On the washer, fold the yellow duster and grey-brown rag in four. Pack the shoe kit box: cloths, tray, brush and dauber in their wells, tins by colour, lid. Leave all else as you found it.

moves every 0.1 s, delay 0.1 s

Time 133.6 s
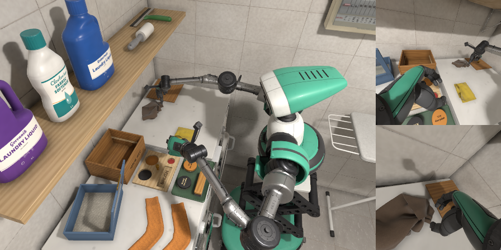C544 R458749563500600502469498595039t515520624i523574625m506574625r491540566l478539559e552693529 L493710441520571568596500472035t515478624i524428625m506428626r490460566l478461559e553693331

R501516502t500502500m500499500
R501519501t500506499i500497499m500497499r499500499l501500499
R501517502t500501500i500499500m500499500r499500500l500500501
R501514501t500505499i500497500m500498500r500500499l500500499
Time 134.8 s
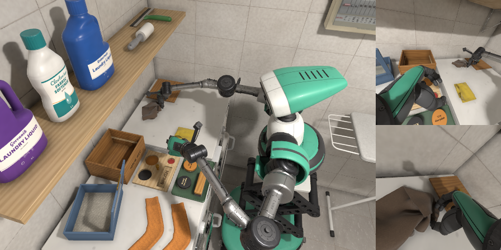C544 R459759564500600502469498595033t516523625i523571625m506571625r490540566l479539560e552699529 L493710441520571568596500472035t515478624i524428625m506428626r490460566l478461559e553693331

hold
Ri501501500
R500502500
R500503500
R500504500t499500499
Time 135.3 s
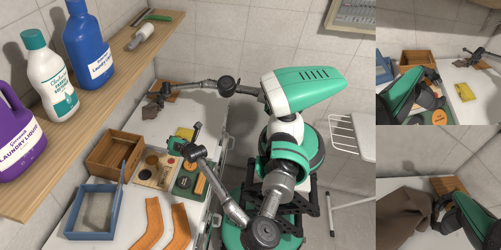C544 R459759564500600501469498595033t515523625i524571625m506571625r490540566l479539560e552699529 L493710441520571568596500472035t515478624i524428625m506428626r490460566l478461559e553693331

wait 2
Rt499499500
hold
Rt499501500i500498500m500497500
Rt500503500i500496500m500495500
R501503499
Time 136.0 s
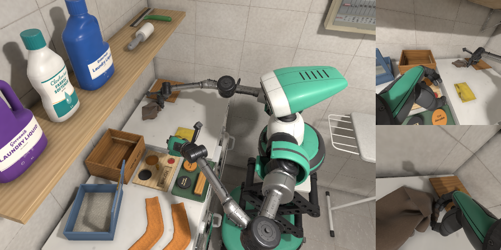C544 R459759564499600502469498595033t515523624i524571625m507570625r490540566l479539560e551699529 L493710441520571568596500472035t515478624i524428625m506428626r490460566l478461559e553693331

Ri500496500m500495500
R501503499t500503500i500496500m500495500
R501503498t500503500i500496500m500495500
Ri500496500m500495500
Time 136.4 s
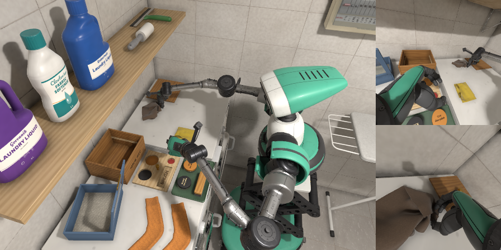C544 R459759564499600502469498595026t515525624i524566625m507564625r490540566l479539560e552699529 L493710441520571568596500472035t515478624i524428625m506428626r490460566l478461559e553693331

R501503498t500503500i500496500m500495500
Rt500503500m500495500
R501503498t500503500i500497500m500495500
Rt500504500i500497500m500495500
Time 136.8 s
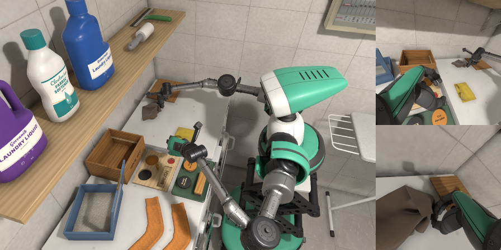C544 R459759563499600502469498595017t515528624i524561625m507558625r490540566l479539560e552698530 L493710441520571568596500472035t515478624i524428625m506428626r490460566l478461559e553693331

R500503499t500504500m500495500
R500503499t500504500i500497500m500495500
Rt500504500i500497501m500495500
Rt500505500m500495500
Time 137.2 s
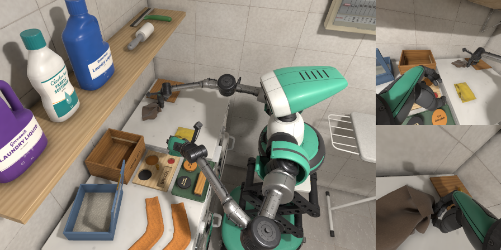C544 R459759562500600502469498595009t515531624i524557625m507552625r490540566l479539560e552698530 L493710441520571568596500472035t515478624i524428625m506428626r490460566l478461559e553693331

Rt500505500i500497500
Rt500505500i500496500
Rt500506500i500496500m499498500
Rt500507500i500496500m499499500
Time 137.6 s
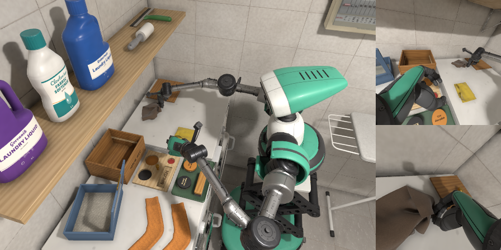C544 R459759562499600502469498595002t515534625i524553625m507549625r490540566l479539560e552698530 L493710441520571568596500472035t515478624i524428625m506428626r490460566l478461559e553693331

Rt500508499i500495499
R501504500t500509499
Rt500509497i499498499m500496498
Rt501514496i498496499m500493497r500500497l500500498
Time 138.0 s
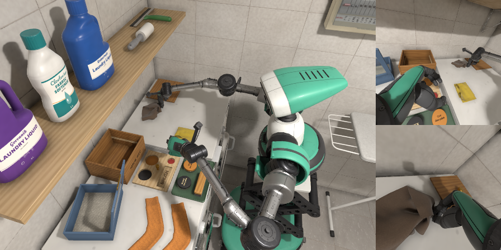C544 R459759562500600502469498595000t515536626i524549625m506549626r490540566l479539560e552698530 L493710441520571568596500472035t515478624i524428625m506428626r490460566l478461559e553693331

Rt501518494i498494498m499491496l501500497
R501502500t501518494r500500497
R502498499r500500497l501501497
R504490498i498494498r500500497
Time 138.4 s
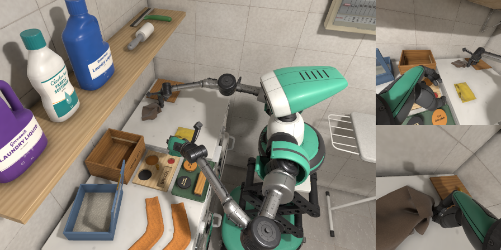C544 R460759562500600502469498595000t515537626i524549625m506549626r490540563l479539557e552697531 L493710441520571568596500472035t515478624i524428625m506428626r490460566l478461559e553693331

R506479496l500500498
R510469494500498500500r500500497l500500498
R515464490500495500500l500500498
R521460487499490500500r500501497l500501498e527464532
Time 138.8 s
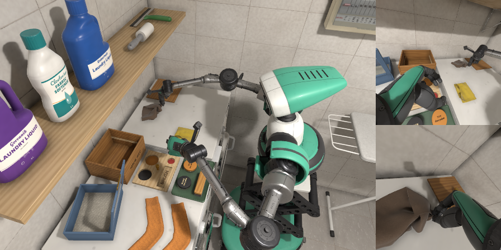C544 R462752561500600502468498595000t515537626i524549625m506548626r490540560l479540554e555691536 L492710441520571568596500471035t515478624i524428625m506428626r490460566l478461559e553693331

R527457483499486499500l500501498e534462533
R532455481499482499500r500501498e538465533 L500500502e499500500
R534454479499480499500r500501499 L500501506501500499500e495499502
R534453479499480499500l500501499 L500502516503500499500e489497506
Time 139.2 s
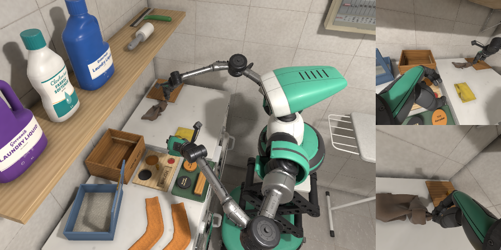C544 R471736554499600501452498588000t515537626i524549625m506548626r490541557l478541552e568677549 L492710442520571568596500471035t515478624i524428625m506428626r490460566l478461559e553693331

R534452478499480499500r500501499 L500503529505500499500e482493511
R532452479499480499500r499501499 L499504541506500498500e473490518
R530451481499480499500r499501499 L498505549507500498500e468489524
R527449484499481499500r500501499 L498506554508500498500
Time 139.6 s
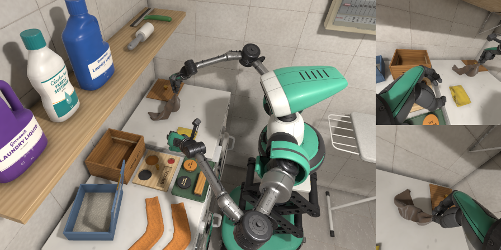C544 R485717546499600501430499572000t515537626i524549625m506548626r490542556l478542551e584669558 L492711452522566572596500471035t515478624i524428625m506428626r490460566l478461559e546690335

R523445486500483499500 L498506555509499498500
R520443487500484499500r500501500e516487501 L499505551508499498500
R519442488500485499500e513485498 L499504544507499498500
R518442489500485499500e510485496 L499502533506500499500
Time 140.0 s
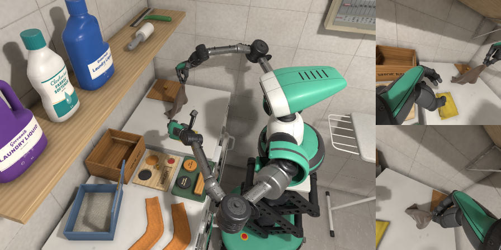C544 R494696540500600501415499553000t515537626i524549625m506548626r490543556l478542551e593665561 L492714473524558578596500471035t515478624i524428625m506428626r490460566l478461559e533687348

R517443489500486499500e507486494 L499501520504500499500
R515449490500487500500e503487493 L499501508
R513459491499490500500e503490494 L499500502501499500500
R509473494499493500500
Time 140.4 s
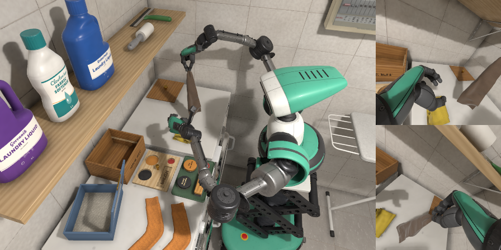C544 R501674535500600501406500535000t515537626i524549625m506548626r490543556l478542551e596659559 L492714483525553581596500471035t515478624i524428625m506428626r490460566l478461559e528688355

R504485497
L500499500
R500499500500500499500
hold
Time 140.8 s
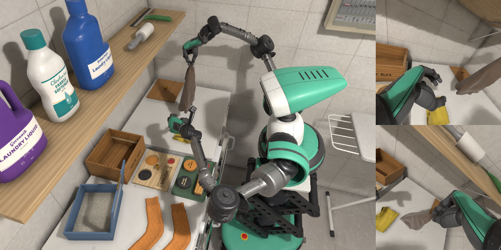C544 R503667534500600500404500529000t515537626i524549625m506548626r490543556l478542551e596657558 L492714483524553581596500471035t515478624i524428625m506428626r490460566l478461559e528688355

hold
hold
hold
hold
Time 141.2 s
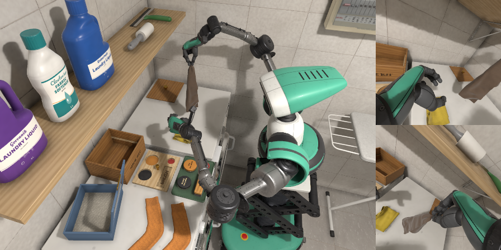C544 R503667534501600500404501529000t515537626i524549625m506548626r490543556l478542551e596657558 L492714483524553581596500471035t515478624i524428625m506428626r490460566l478461559e528688355

hold
hold
hold
hold
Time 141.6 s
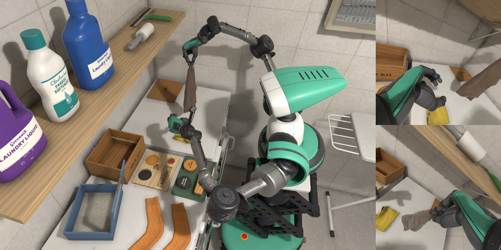C544 R503667534501600500404501529000t515537626i524549625m506548626r490543556l478542551e596657558 L492714483524553581596500471035t515478624i524428625m506428626r490460566l478461559e528688355

hold
hold
hold
hold
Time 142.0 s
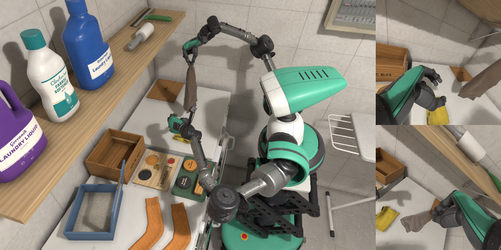C544 R503667534501600500404501529000t515537626i524549625m506548626r490543556l478542551e596657558 L492714483524553581596500471035t515478624i524428625m506428626r490460566l478461559e528688355

hold
hold
hold
hold
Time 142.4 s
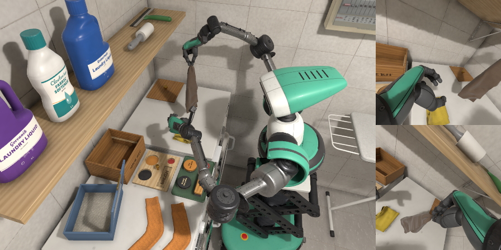C544 R503667534501600500404501529000t515537626i524549625m506548626r490543556l478542551e596657558 L492714483524553581596500471035t515478624i524428625m506428626r490460566l478461559e528688355

hold
hold
hold
hold
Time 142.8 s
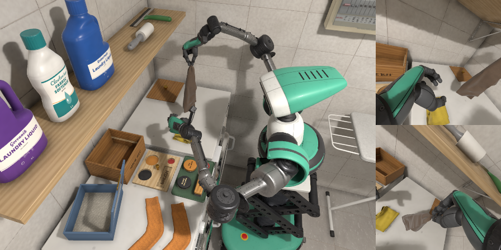C544 R503667534501600500404501529000t515537626i524549625m506548626r490543556l478542551e596657558 L492714483524553581596500471035t515478624i524428625m506428626r490460566l478461559e528688355

hold
hold
hold
hold
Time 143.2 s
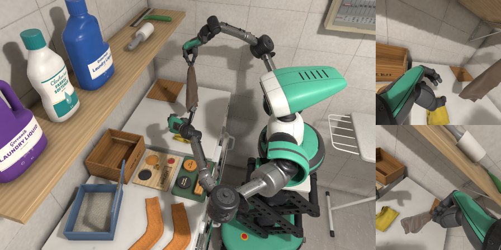C544 R503667534501600500404501529000t515537626i524549625m506548626r490543556l478542551e596657558 L492714483524553581596500471035t515478624i524428625m506428626r490460566l478461559e528688355

hold
hold
hold
hold
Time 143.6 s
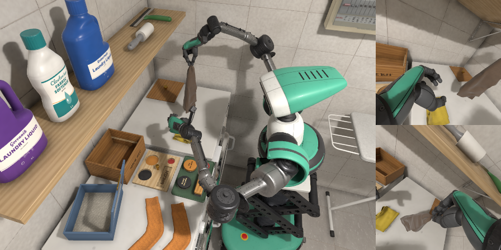C544 R503667534501600500404501529000t515537626i524549625m506548626r490543556l478542551e596657558 L492714483524553581596500471035t515478624i524428625m506428626r490460566l478461559e528688355

hold
hold
hold
hold
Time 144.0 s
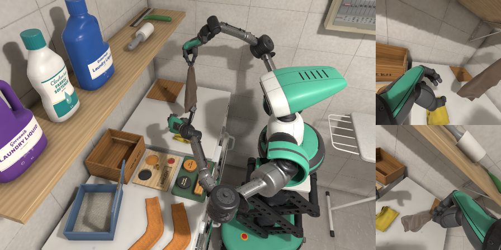C544 R503667534501600500404501529000t515537626i524549625m506548626r490543556l478542551e596657558 L492714483524553581596500471035t515478624i524428625m506428626r490460566l478461559e528688355

hold
hold
hold
hold
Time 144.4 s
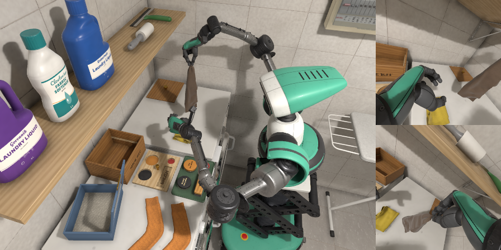C544 R503667534501600500404501529000t515537626i524549625m506548626r490543556l478542551e596657558 L492714483524553581596500471035t515478624i524428625m506428626r490460566l478461559e528688355

hold
hold
hold
hold
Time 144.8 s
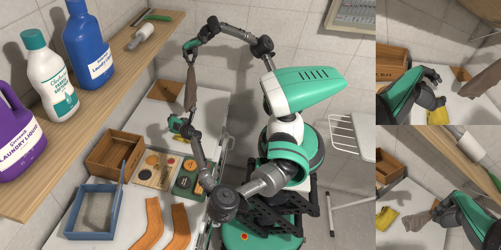C544 R503667534501600500404501529000t515537626i524549625m506548626r490543556l478542551e596657558 L492714483524553581596500471035t515478624i524428625m506428626r490460566l478461559e528688355

hold
hold
hold
hold
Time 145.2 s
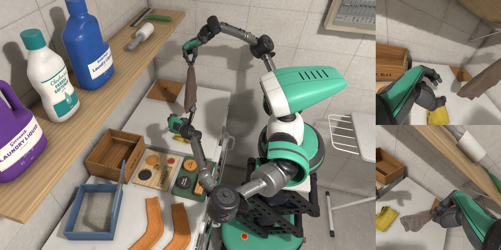C544 R503667534501600500404501529000t515537626i524549625m506548626r490543556l478542551e596657558 L492714483524553581596500471035t515478624i524428625m506428626r490460566l478461559e528688355

hold
hold
hold
hold
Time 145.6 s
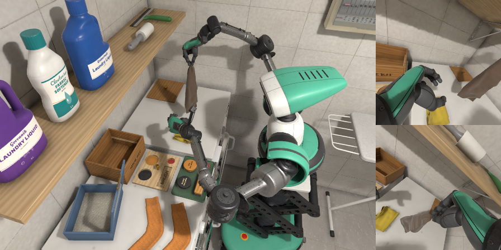C544 R503667534501600500404501529000t515537626i524549625m506548626r490543556l478542551e596657558 L492714483524553581596500471035t515478624i524428625m506428626r490460566l478461559e528688355

hold
hold
hold
hold
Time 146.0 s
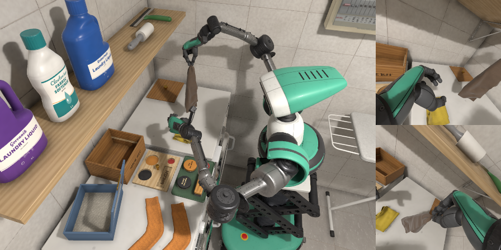C544 R503667534501600500404501529000t515537626i524549625m506548626r490543556l478542551e596657558 L492714483524553581596500471035t515478624i524428625m506428626r490460566l478461559e528688355

hold
hold
hold
hold
